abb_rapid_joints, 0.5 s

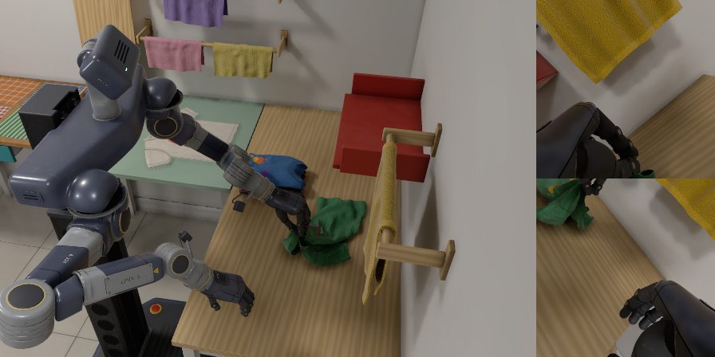R joints 86 99 -103 133 64 -43 39, 369 -230 951, 0 0 -100, 94 35 0, 46, tips 15 17 124, 21 77 126, 4 78 125, -13 78 122, -28 80 109. L joints 27 44 -73 114 1 -82 50, 513 25 976, 38 -7 -92, -91 16 -39, 0, tips 16 -35 125, 21 -49 125, 8 -49 127, -13 -47 122, -28 -49 109. Torso joints 568. Base. Camera 591 -945 1982, -13 75 -64, 99 17 0
T_ROB_R: MoveAbsJ [86.0,99.0,-103.2,133.4,64.0,-42.6,39.3], vmax, fine, tool0;
T_ROB_R: g_MoveTo 45.9;
T_ROB_R: Set_thumb [15.1,16.6,124.0];
T_ROB_R: Set_index [21.1,77.4,125.6];
T_ROB_R: Set_middle [4.1,77.6,125.4];
T_ROB_R: Set_ring [-12.8,77.6,121.9];
T_ROB_R: Set_little [-27.9,80.1,109.0];
T_ROB_L: MoveAbsJ [26.5,44.1,-72.7,114.0,0.6,-81.5,49.9], vmax, fine, tool0;
T_ROB_L: g_MoveTo 0.0;
T_ROB_L: Set_thumb [15.8,-35.4,125.4];
T_ROB_L: Set_index [20.9,-49.4,125.4];
T_ROB_L: Set_middle [8.1,-48.9,126.7];
T_ROB_L: Set_ring [-13.0,-47.3,122.0];
T_ROB_L: Set_little [-27.9,-49.1,109.2];
Set_torso [567.7];
Set_base [0.0,0.0,0.0];

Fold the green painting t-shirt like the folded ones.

T_ROB_R: MoveAbsJ [86.0,99.1,-103.1,133.4,64.1,-42.6,39.3], vmax, fine, tool0;
T_ROB_R: g_MoveTo 45.8;
T_ROB_R: Set_thumb [15.2,16.4,124.0];
T_ROB_R: Set_index [21.1,77.5,125.6];
T_ROB_R: Set_middle [4.1,77.7,125.3];
T_ROB_R: Set_ring [-12.8,77.7,121.8];
T_ROB_R: Set_little [-27.9,79.6,108.9];
T_ROB_L: MoveAbsJ [21.2,47.7,-68.5,120.3,1.9,-92.2,50.6], vmax, fine, tool0;
T_ROB_L: Set_thumb [19.9,-72.0,107.6];
T_ROB_L: Set_index [18.6,-30.9,116.5];
T_ROB_L: Set_middle [4.7,-36.9,120.2];
T_ROB_L: Set_ring [-13.0,-47.2,122.0];
T_ROB_L: Set_little [-27.1,-49.5,109.2];
